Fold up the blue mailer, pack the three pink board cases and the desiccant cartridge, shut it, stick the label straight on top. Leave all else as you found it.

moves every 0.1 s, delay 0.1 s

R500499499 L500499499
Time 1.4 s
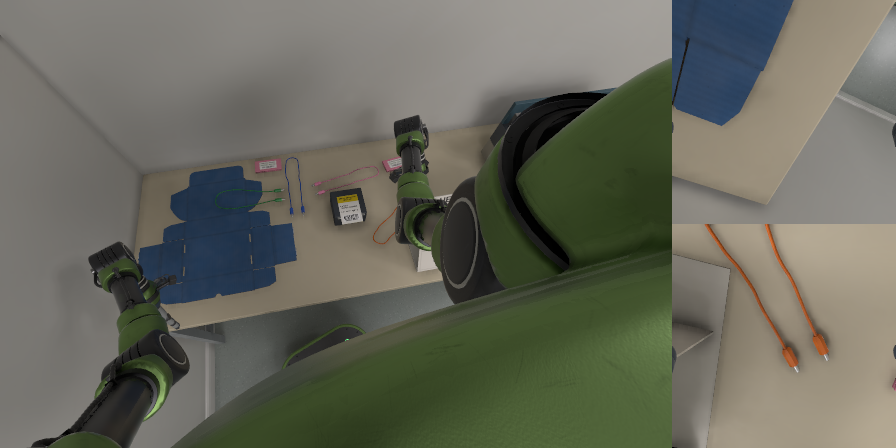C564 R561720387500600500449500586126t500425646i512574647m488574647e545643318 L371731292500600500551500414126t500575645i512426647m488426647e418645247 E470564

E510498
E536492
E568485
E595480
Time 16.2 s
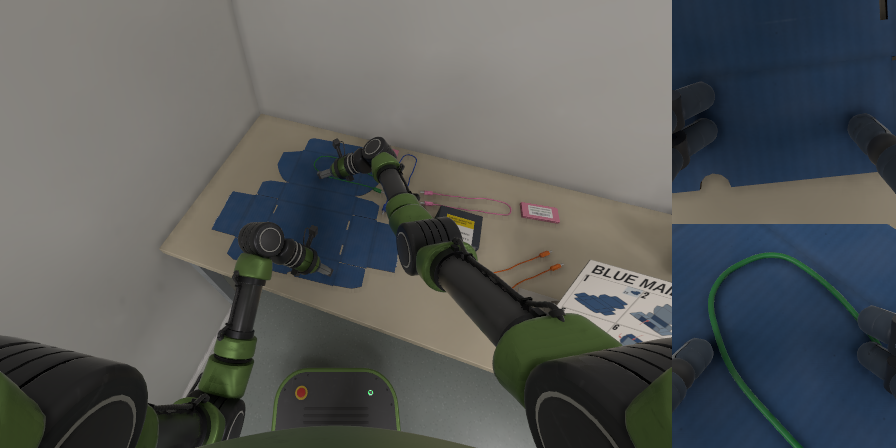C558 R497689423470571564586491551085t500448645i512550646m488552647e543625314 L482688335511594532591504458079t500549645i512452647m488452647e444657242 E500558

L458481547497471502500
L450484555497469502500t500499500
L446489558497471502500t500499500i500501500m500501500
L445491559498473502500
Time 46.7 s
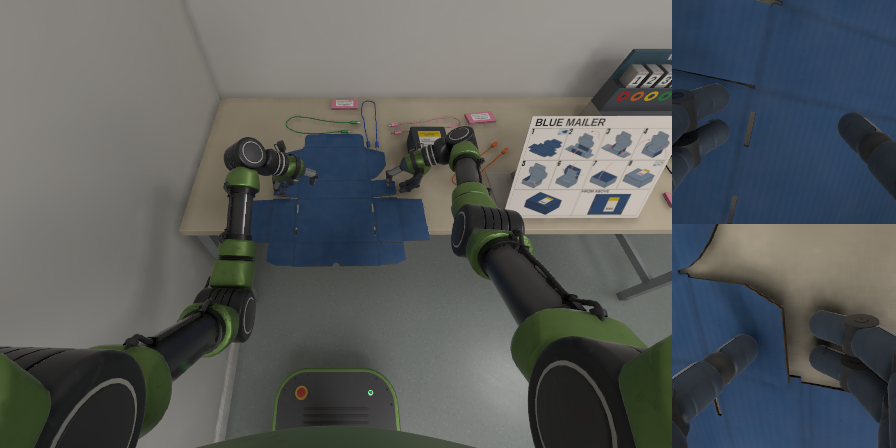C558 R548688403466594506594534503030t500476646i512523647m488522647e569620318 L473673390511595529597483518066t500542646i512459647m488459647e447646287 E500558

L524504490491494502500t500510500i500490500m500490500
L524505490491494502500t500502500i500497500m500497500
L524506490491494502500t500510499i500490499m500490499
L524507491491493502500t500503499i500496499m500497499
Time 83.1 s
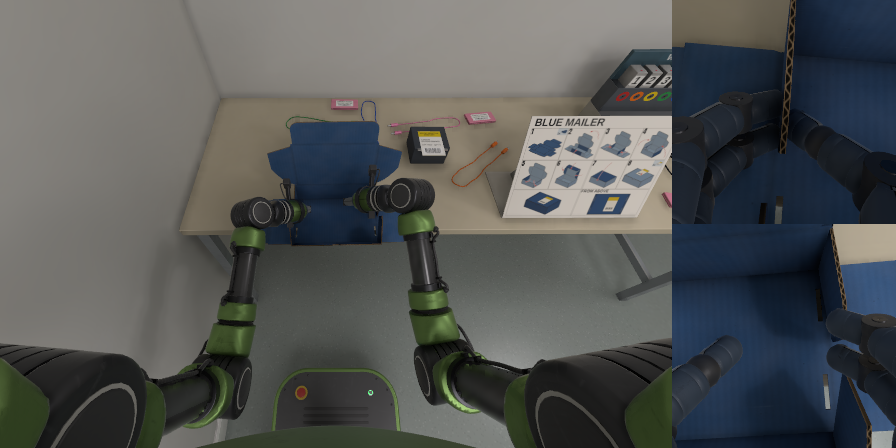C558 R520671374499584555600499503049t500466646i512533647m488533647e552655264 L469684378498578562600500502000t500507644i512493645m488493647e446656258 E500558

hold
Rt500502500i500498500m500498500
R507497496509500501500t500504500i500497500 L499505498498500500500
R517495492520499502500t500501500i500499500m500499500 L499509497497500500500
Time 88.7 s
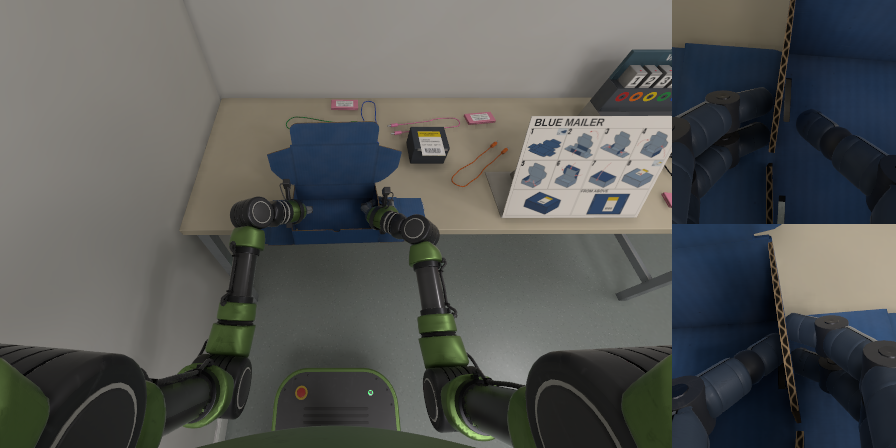C558 R530686385495557582600502505000t500495643i512508646m488509646e554657254 L468684377499580560600500502015t500517646i512484647m488484647e445656258 E500558

L497483489t500506500i500493500m500493500
L497480488498497498500t500501500i500499500m500498500
Rt500522486m500476486 L496479487498497497500t500508500i500492500m500492500
L494481485498495496500t500501500i500499500m500499500
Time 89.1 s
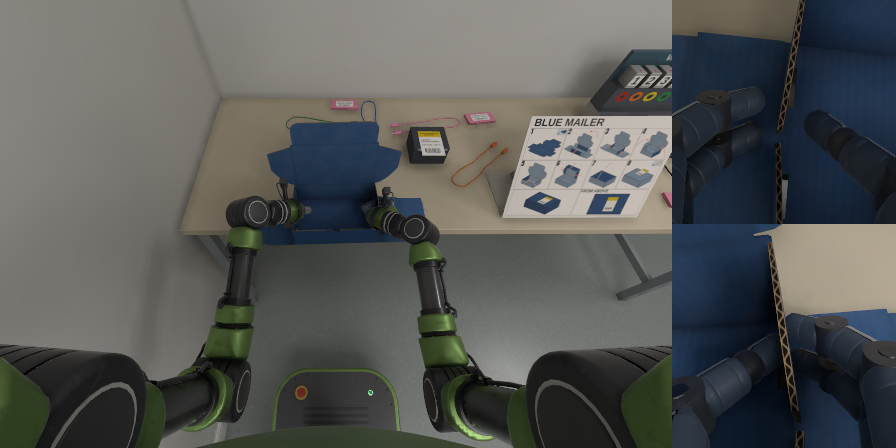C558 R530686385495557582600502505000t500495643i512508646m488509646e554657254 L467679373498581558600498505024t500521646i512480647m488479647e445656256 E500558

L492483483498494496500t500508500i500492500m500492500
L491485482497492495500t500501500i500499500m500499500
L490486481497492495500t500509500i500491500m500492500
L489488481496491494500t500501500i500499500m500499500
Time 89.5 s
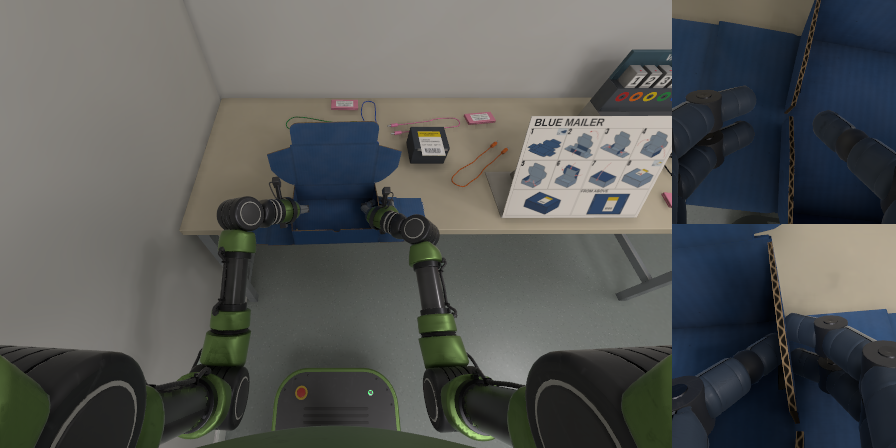C558 R530686385495557582600502505000t500494643i512507646m488508645e554657254 L465674368498583556599494512035t500527646i512475647m488474647e445657253 E500558

L488491481497491494500t500509500i500491500m500491500
L487494482496491494500t500501500i500499500m500499500
L487496482496491494500t500509500i500491500m500491500
L487497482496491493500t500501500i500499500m500499500
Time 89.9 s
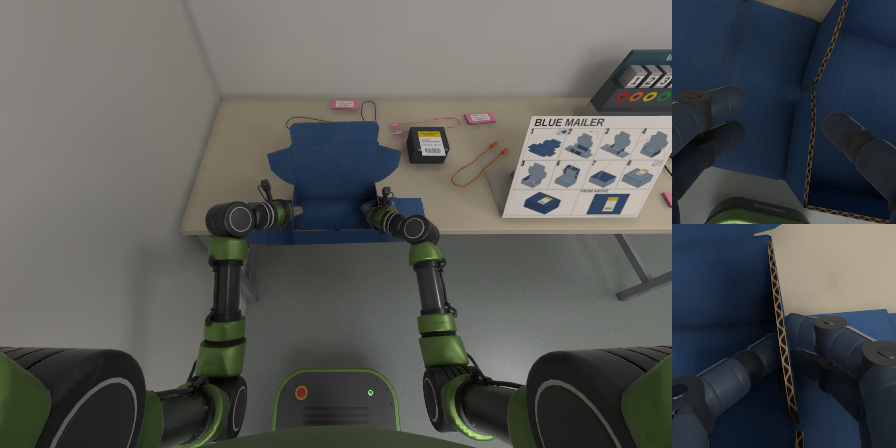C558 R530686385495557582600502505000t500494643i512507646m488508645e554657254 L461671363499585553597488522047t500533646i512469647m488469647e444657248 E500558

L486499482496490493500t500509500i500491500m500491500
L486501482496490493500t500501500i500499500m500499500
L485502482496490493500t500509500i500491500m500491500
L485503482496490493500t500501500i500498500m500498500
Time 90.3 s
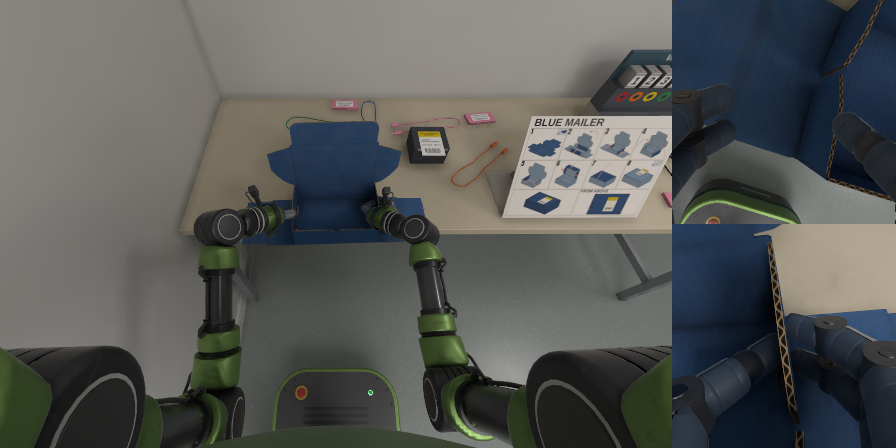C558 R530686385495557582600502505000t500494643i512507646m488508645e554657254 L457671357500587549593482532058t500539646i512463647m488463647e445657243 E500558

L485504482496490493500t500509499i500490499m500490499
L484505482496489493500t500501499i500498499m500498499
L484507483496489493500t500509500i500491500m500491500
L483508483496489493500t500502500i500498500m500498500
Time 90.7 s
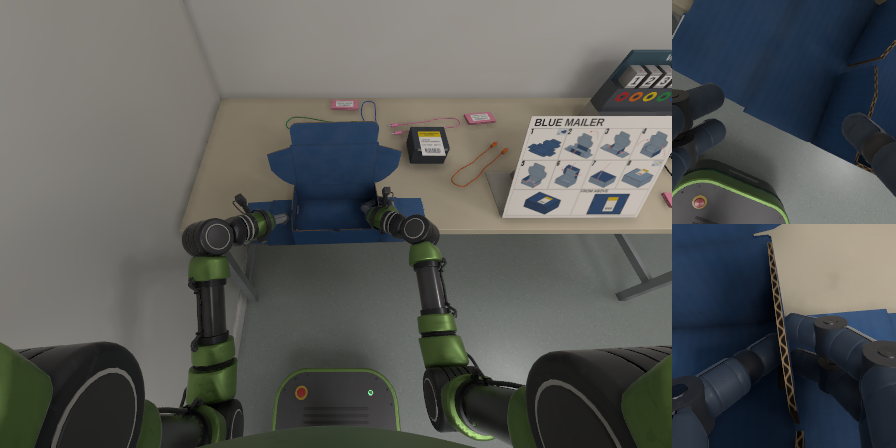C558 R530686385495557582600502505000t500494643i512507646m488508645e555657254 L452673351502589546587476543070t500544645i512457646m488457647e445657237 E500558

L483509483496489493500t500509500i500491500m500491500
L483510482496489493500t500502500i500498500m500498500
L482512483496489493500t500509500i500491500m500491500
L482513483495489493500t500502500i500498500m500498500
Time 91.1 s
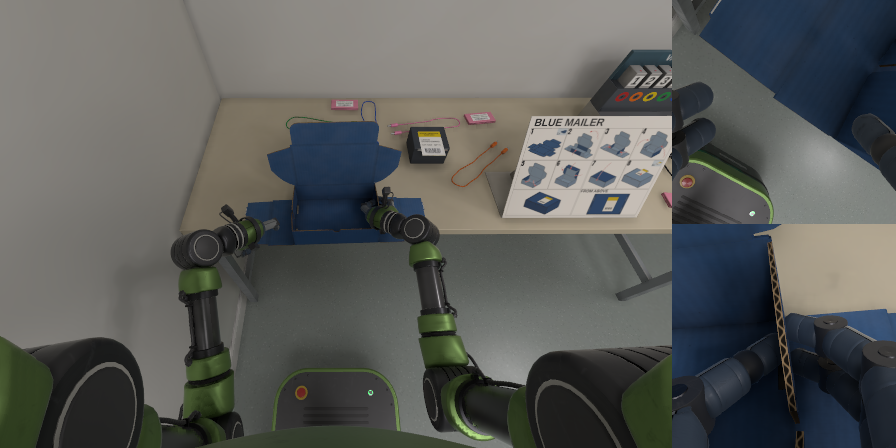C558 R530686385495557582600502505000t500494643i512507646m488508645e555657254 L447675346504591542580472554083t500551646i512450647m488450647e447656232 E500558

L482514483495489492500t500509500i500491500m500491500
L482515483495489492500t500502500i500497500m500497500
L481517483495488492500t500508500i500491500m500491500
L481519483495488492500t500503500i500497500m500497500
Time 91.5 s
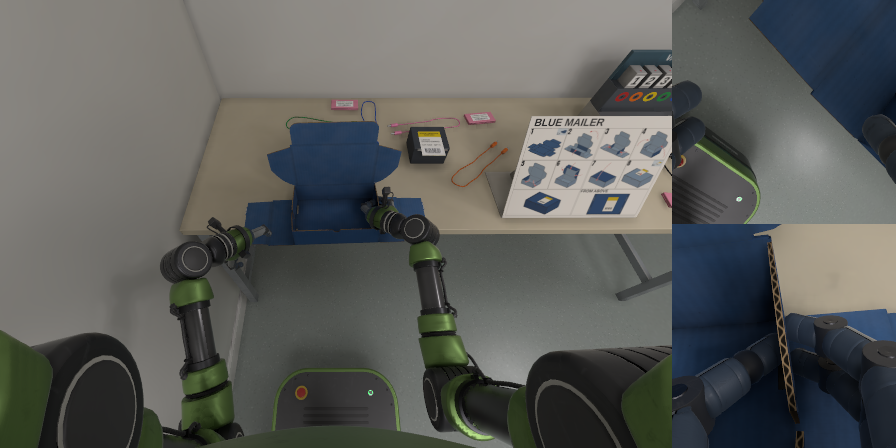C558 R530686385495557582600502505000t500494643i512507646m488508645e555657254 L441680341507592538570468564096t500557646i512444647m488444647e450655228 E500558

L480521483495488493500t500508500i500492500m500492500
L480522484496489492500t500503500i500497500m500497500
L480526484496489492500t500508499i500492499m500492499
L480529485495488492500t500503499i500497499m500497499
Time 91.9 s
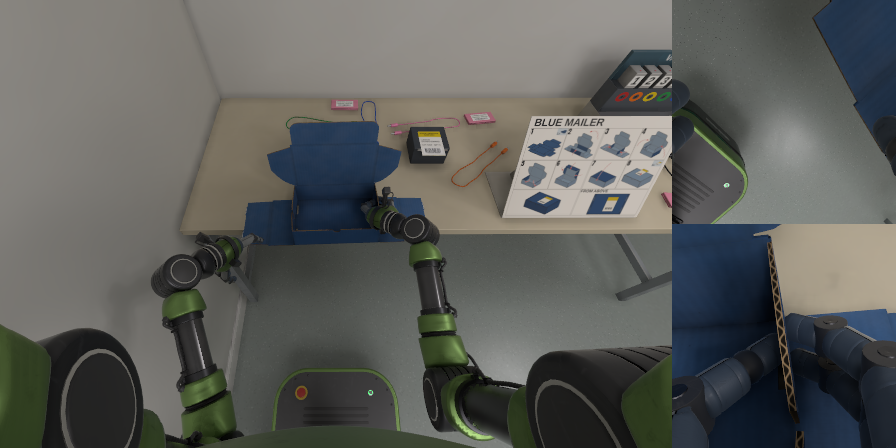C558 R530686385495557582600502505000t500494643i512507646m488508645e555657254 L435686336511593535559466574110t500564646i512437647m488437647e453655225 E500558

Rt500522487i500477487m500476487 L482532488495489493500t500508500i500493500m500493500
L484535491496490494500t500503500i500499500m500499500
L487538495497492495500t500507500i500493500m500493500
L489540499498493496500
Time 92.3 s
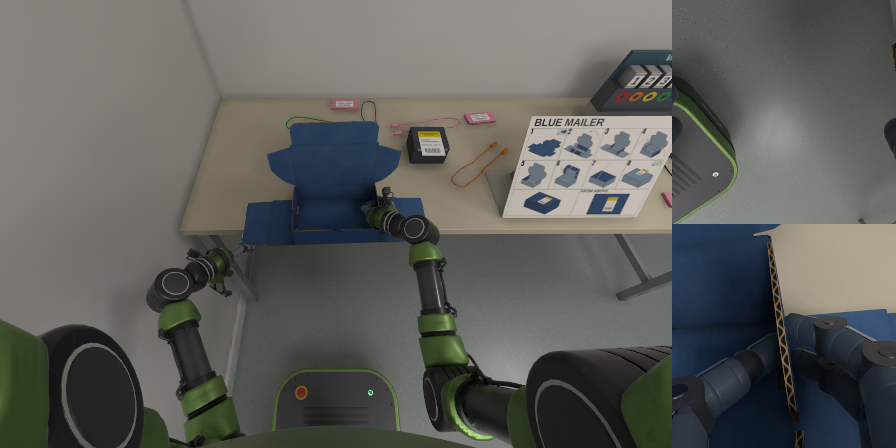C558 R530686385495557582600502505000t500494643i512507646m488508645e555657254 L430696332514594532547465581122t500571645i512431647m488431647e456654225 E500558

L493535507501496496500
L497526515506497495500
L500518522511499494500
L503513526514500493500
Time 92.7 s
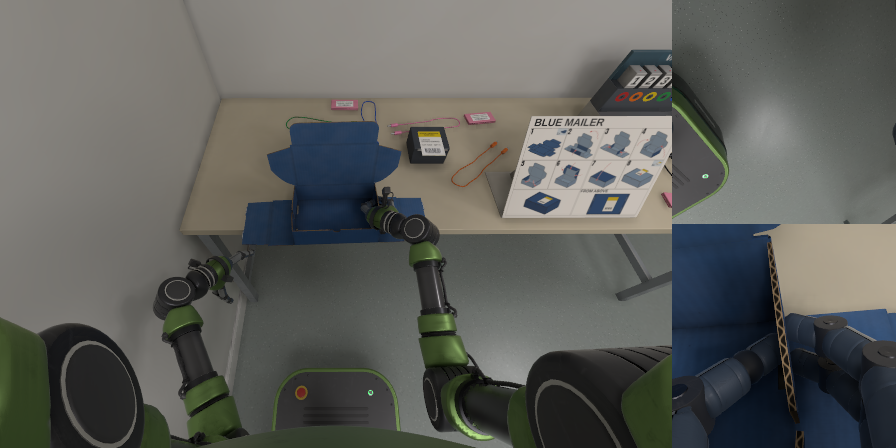C558 R530686385495557582600502505000t500494643i512507646m488508645e555657254 L428706334518592534541462583126t500575645i512426646m488426647e455655228 E500558

L502509522512500494500
hold
hold
hold
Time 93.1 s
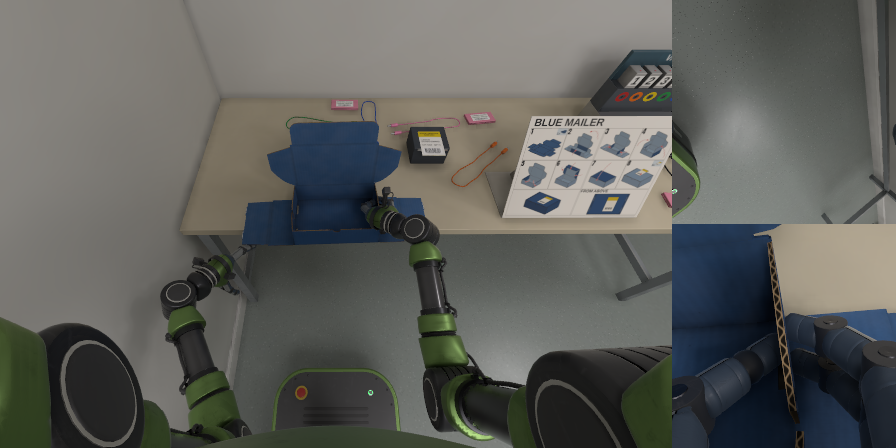C558 R530686385495557582600502505000t500494643i512507646m488508645e555657254 L428709341523587545539450578126t500575645i512426646m488426647e454655230 E500558

hold
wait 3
Lt500500501
L501500499
hold
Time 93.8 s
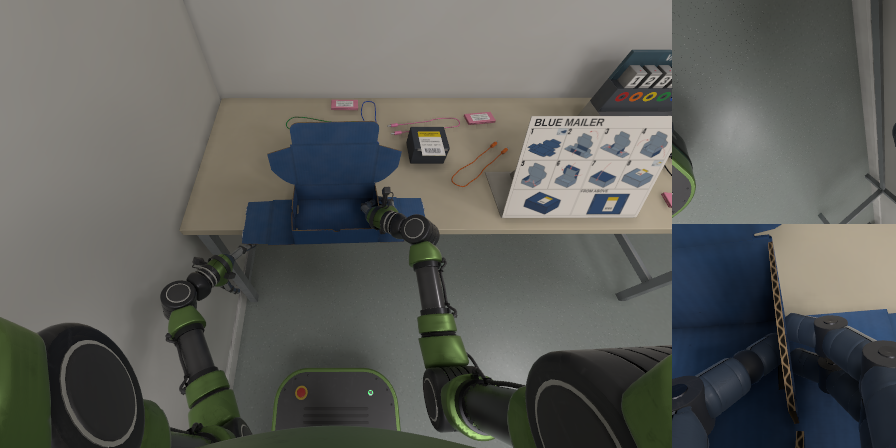C558 R530686385495557582600502505000t500494643i512507646m488508645e555657254 L428709341523586545538449577126t500575646i512426646m488426647e454655230 E500558

hold
Lt500500499
L500499500
hold
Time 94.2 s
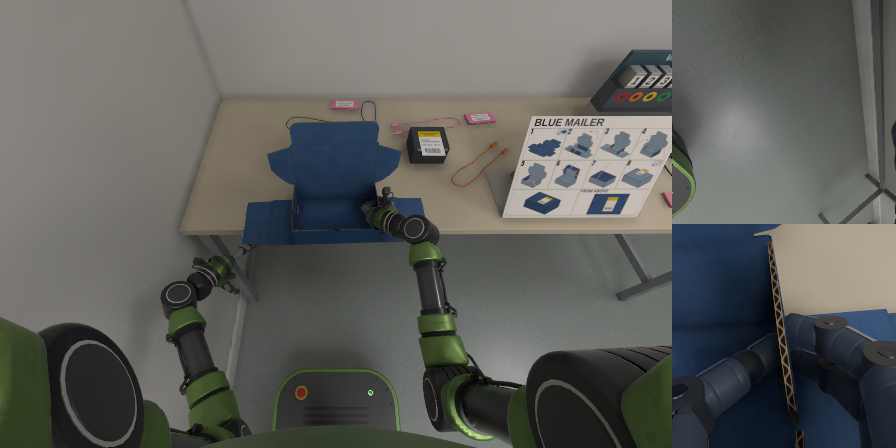C558 R530686385495557582600502505000t500494643i512507646m488508645e555657254 L428709341523586545538449577126t500575646i512426646m488426647e454655230 E500558

hold
L499488500
Rt500521488m500475486 L498473500501500500500
L500459501
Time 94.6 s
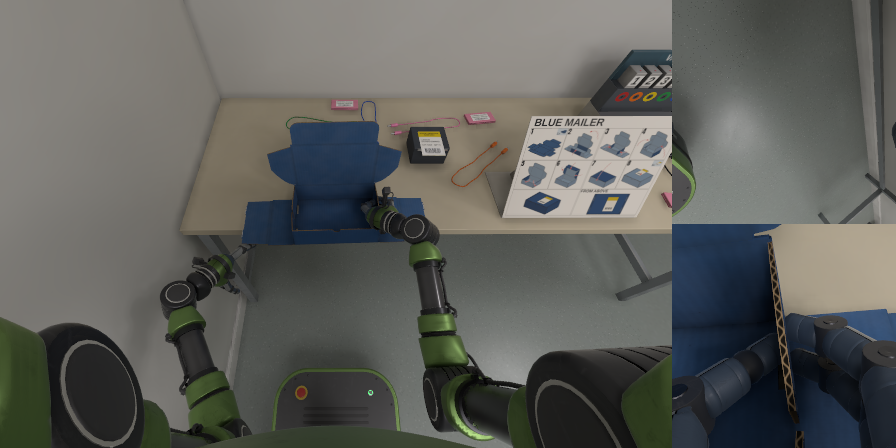C558 R530686385495557582600502505000t500494643i512507646m488508645e555657254 L428706341523586545538449577126t500575645i512426646m488426647e454655230 E500558

L503452502i500501500m500501500
L508450504501502500500t500500501
L512451506502504500500t500498500i500502500m500502500
L517454511503508501500t500496501i500503501m500502501
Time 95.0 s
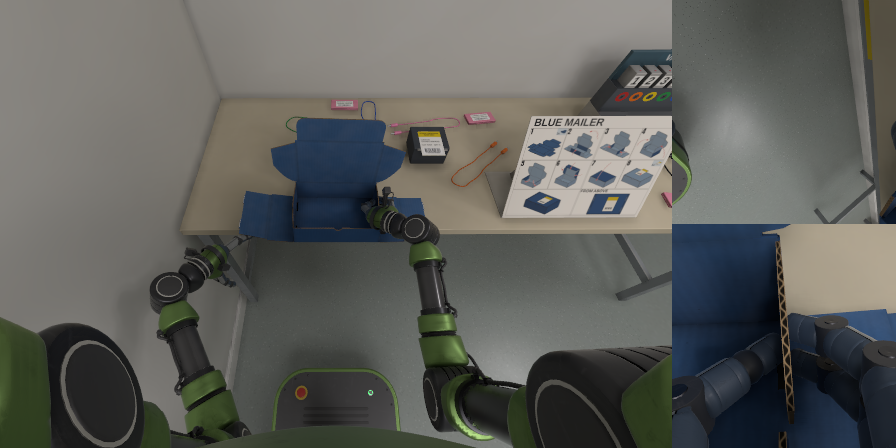C558 R530686385495557582600502505000t500494644i512508646m488507645e554657254 L430691342523586546540448576126t500574646i512427647m488427647e454655229 E500558

Rt500522488i500475486m500477487 L521457516505511502500t500489503i500508503m500508503
L526461520506514503500t500479504i500516504m500516504
L530465522507515504500t500471504i500524505m500524505
L532470526508517505500t500475502i500521503m500521503
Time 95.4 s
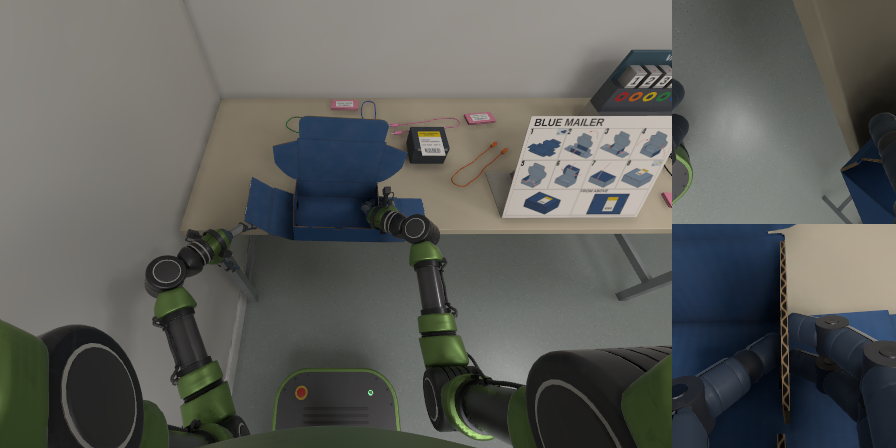C558 R530686385495556582600502505000t500494644i512508646m488507645e555657254 L437679347527584548550446567093t500552651i512442651m488442651e451656232 E500558

L532474528508520506500t500478498i500520500m500520500
L532479531509522507500t500490498i500510499m500510499
L533483533509523508500t500490495i500511497m500511497
L534487534509523510500t500500497i500503498m500503498
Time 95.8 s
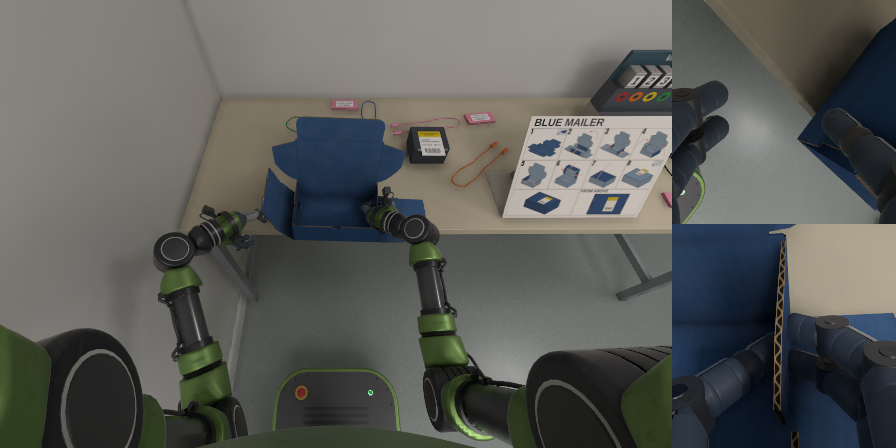C558 R530686385495556583600502505000t500493644i512508646m488507645e555657254 L447672356531581549567445549053t500531649i512461651m488460651e446657241 E500558

L535490534509523511500t500506498i500502497m500502497
L533493529508522510500t500518498i500490497m500491497
L529496524506521509500t500514499i500494498m500494498
L525499519504520507500t500506499i500499499m500499499
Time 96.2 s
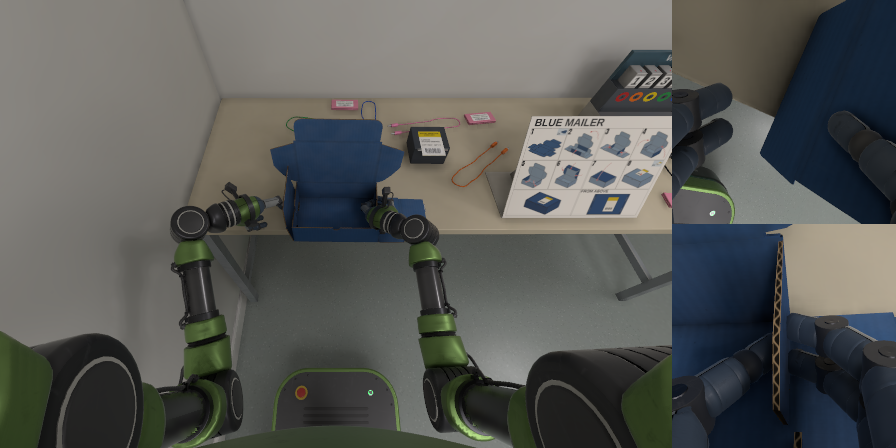C558 R530686385495556583600502505000t500493644i512508646m488507645e555657254 L457669365534581548582450527066t500541646i512458647m488458647e443657253 E500558

L522502516503520506500t500505499i500499499m500499499
L521504514503519506500t500514499i500491500m500491500
L521507513502518506500t500510500i500500499m500500499
L520508511502515506500t500517499i500494500m500494500
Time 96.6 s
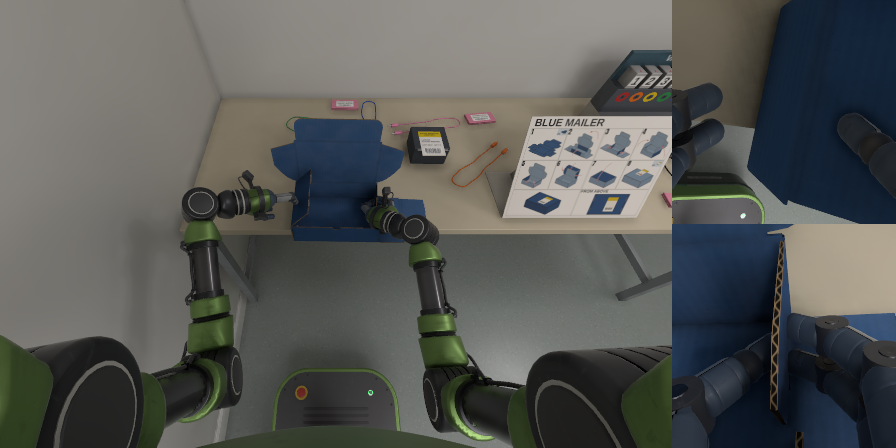C558 R530686385495556583600502505000t500493644i512508646m488507645e555657254 L463670370538582544589455507076t500547645i512454647m488454647e442655263 E500558

L518509508501511505500t500509500i500500499m500500499
L516509505501508505500t500507499i500498500m500498500
L514510503501506506500t500502500i500502500m500502500
L512510503501505506500t500495500i500503500m500503500
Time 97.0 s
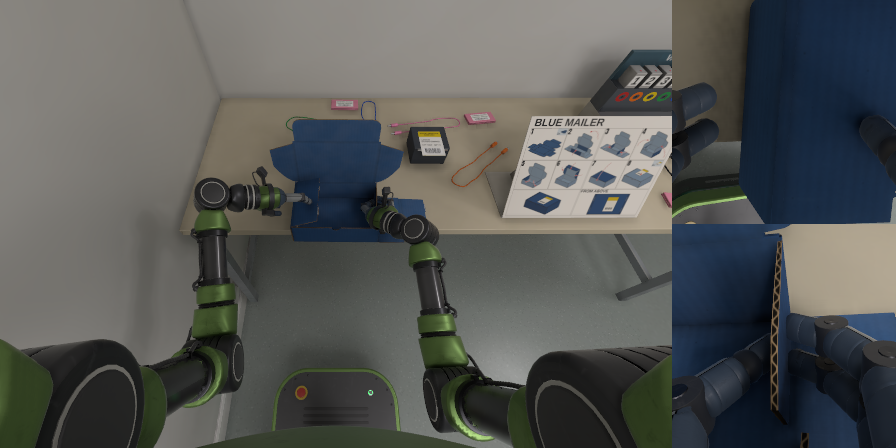C558 R530686385495556583600502505000t500493644i512508646m488507645e555657254 L468672372538583541591459497084t500555645i512453646m488454646e442654267 E500558

L510510504502503507500t500491501i500504500m500504500
L508509504502500507500t500496501i500502500m500502500
L506508505504497509500t500487501i500509500m500509500
L504507505505495509500t500478498i500517498m500516498
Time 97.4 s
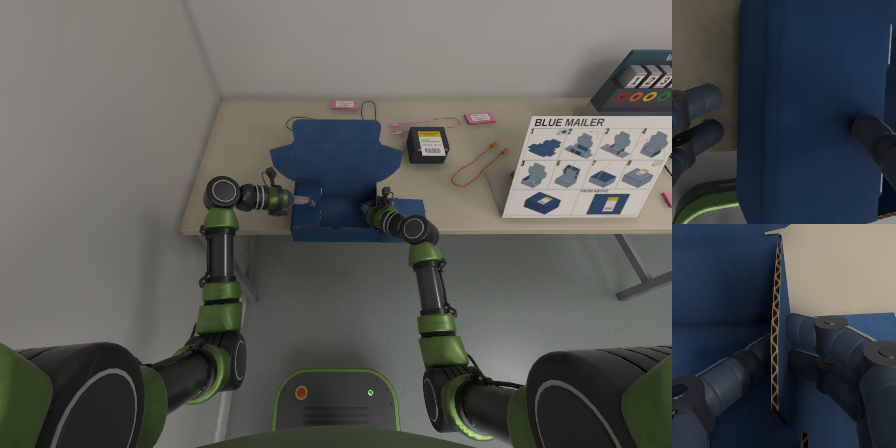C558 R530686385495556583600502505000t500493644i512508646m488507645e555657254 L471675373533585542594466495074t500549645i512458646m488458647e443654268 E500558

L503506506505494510500t500468494i500524496m500524496
L503507506505494510500t500469492i500523495m500523495
L503507506506493510500t500501502i500497502m500497502
L503507505506494510500t500509504i500490503
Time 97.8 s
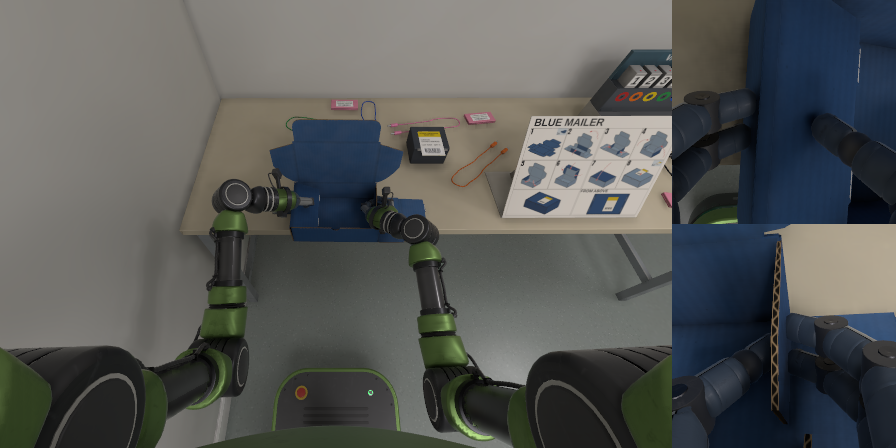C558 R530686385495556583600502505000t500493644i512508646m488507645e555657254 L471677376521585548597476499029t500522641i512477644m488475644e444655265 E500558

L504507506506494511500t500511505i500491503m500493503
L502507508507496512500t500505502i500497501m500499501
L500507510508497514500t500503501i500501500m500502500
L499507511509499516500t500497499
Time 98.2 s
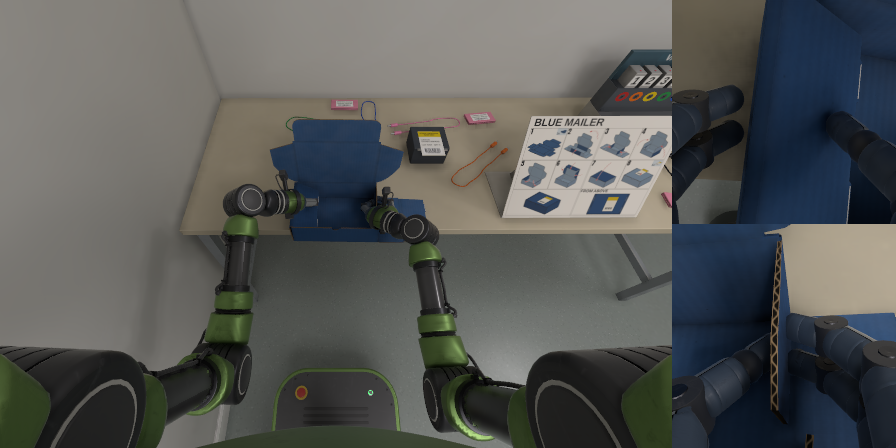C558 R530686385495556583600502505000t500493644i512507646m488507645e554657254 L472679378509583555599488503049t500535646i512469647m488469647e445655263 E500558

L498508512509499517500t500492498i500504499m500504499
L498509513508500519500i500504499
L499510514507500521500t500493499m500503499
L499512514505500523500t500494500i500503500m500503500
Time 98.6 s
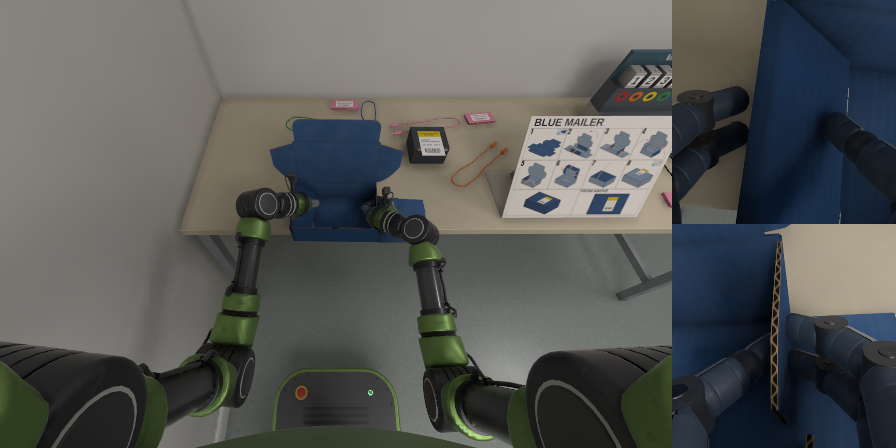C558 R530686385495556583600502505000t500493644i512507646m488507645e554657254 L471681381495579561600504503041t500530645i512472646m488473646e446655263 E500558

L499514514503500523500t500495500i500503500m500503500
L499512511502500519500i500503500m500503500
Lt500496500i500503500m500503500
L498504503500500504500t500496500i500503500m500503500
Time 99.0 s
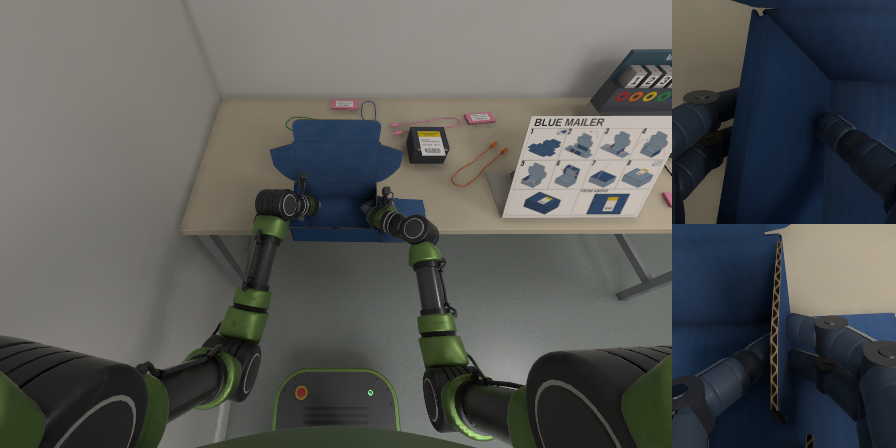C558 R530686385495556582600502505000t500493644i512507646m488507645e554657254 L470685386477573564596528503033t500526645i512476646m488476646e449654266 E500558

L497503501499500498500t500496500i500503500m500503500
L496503501498499495500t500496499i500503500m500503500
L495503501498499493500t500496499i500503500m500503500
L495503501498499492500t500496499i500503500
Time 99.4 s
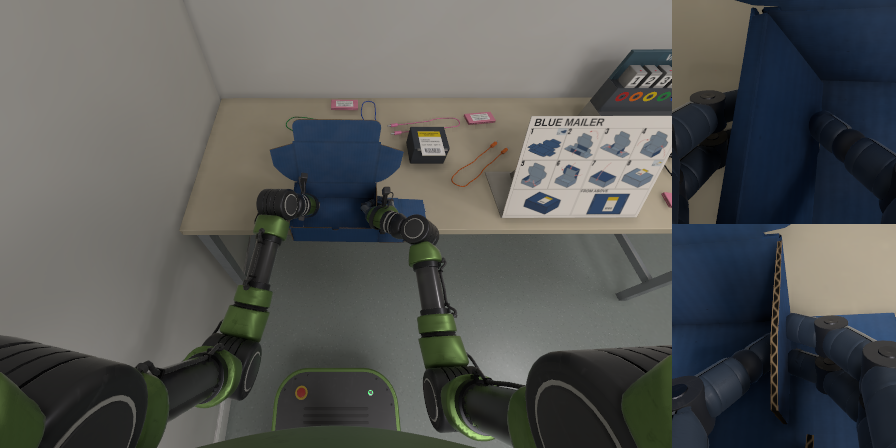C558 R530686385495556582600502505000t500493644i512507646m488507645e554657254 L470686386478575563597525503026t500523644i512479646m488479646e449654267 E500558

L495503501499499492500m500502500
Rt500523487m500479488 L495503501499500490500t500496500i500502500m500502500
L496504500499500488500t500495499i500502499m500503499
L496505500499500485500t500494499i500503499m500503499
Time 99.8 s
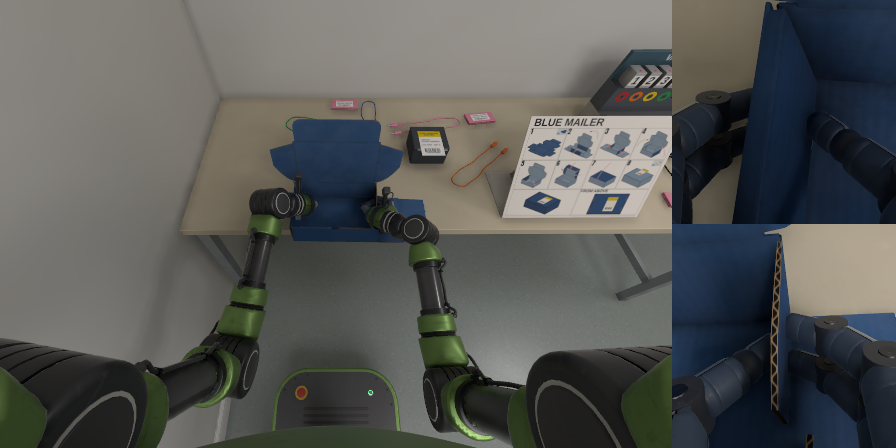C558 R530686385495556583600502505000t500493644i512507646m488507645e554657254 L469687386486577562599515503022t500521644i512481646m488482646e447654267 E500558

L496505500500500484500t500494498i500504499m500504499
L496505500500500487500t500494498m500504499
Lt500493498i500504499m500504499
Lt500492498i500503499m500503499
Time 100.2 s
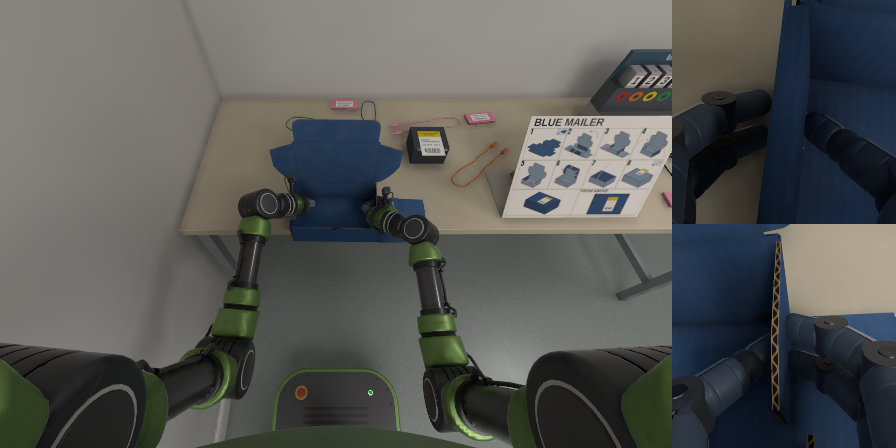C558 R530686385495556583600502505000t500493644i512507646m488507645e554657254 L468688386497578562600501503016t500519644i512485645m488486645e446655266 E500558

Lt500491498i500504499m500503499
Lt500491497m500503499
Lt500490497i500504499m500504499
Lt500489497m500504499
Li500504499m500505499
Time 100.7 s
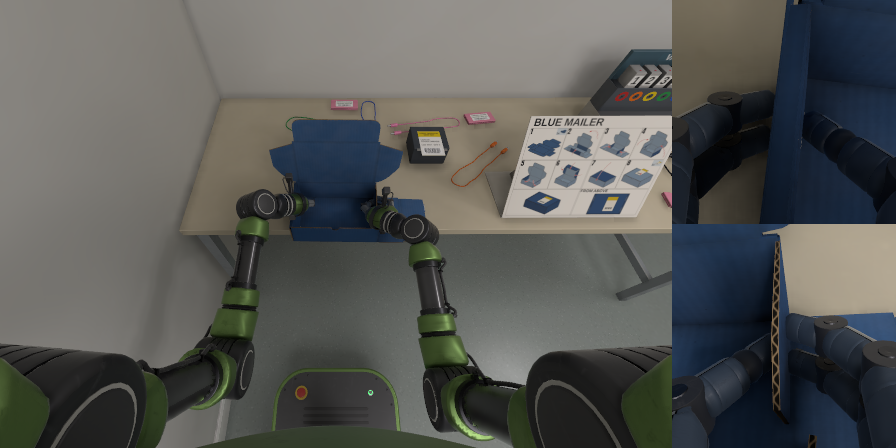C558 R529686385495556583600502505000t500493644i512507646m488507645e554657254 L468688386498578562600500503012t500517643i512488644m488488644e446655266 E500558

Lt500488496i500504499m500505498
Lt500487495i500505498m500506498
hold
Lt500486495i500506498m500507498
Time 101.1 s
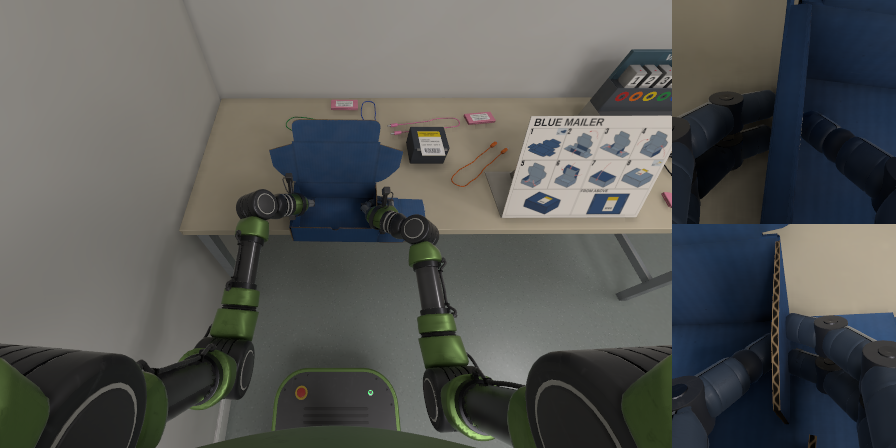C558 R529686385495556582600502505000t500493644i512507646m488507645e554657254 L468688386498578562600500503010t500516643i512489644m488488644e446655266 E500558

Lt500485495i500508498m500509497
Lt500485494i500508497
Lt500486494i500509497m500510496
Lt500485494i500509497m500511496
Lt500484493i500510496
Li500511496m500512496
Lt500482492m500513495
Lt500481491i500512495m500513494
